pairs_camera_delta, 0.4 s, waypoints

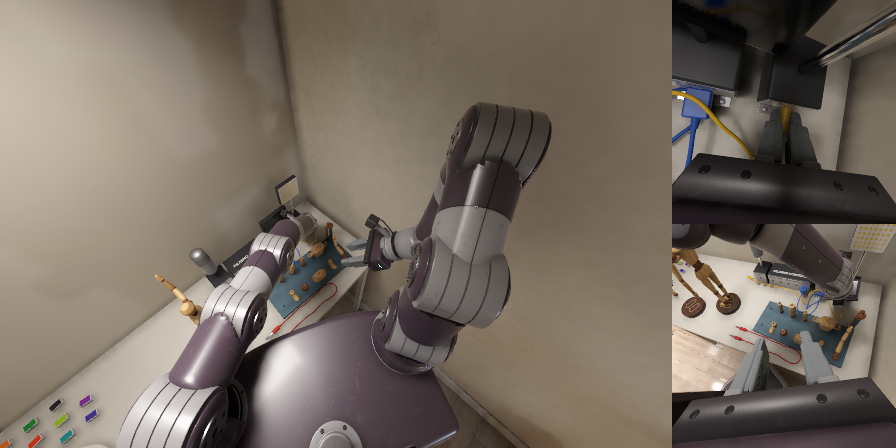R 37 84 686, -73 22 65, 25 -80 55, 41. L -139 14 1064, -17 6 98, 65 -74 16, 11. Base. Camera 921, 0 -58 -82

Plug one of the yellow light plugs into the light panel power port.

R: position x=+0 y=+0 z=+0 rotation rx=-0.1 ry=+0.1 rz=+0.0 | L: position x=-8 y=-6 z=+4 rotation rx=+0.4 ry=-0.4 rz=+0.0 grip=-11 | base forward=+0 left=+0 turn_left=+0.0
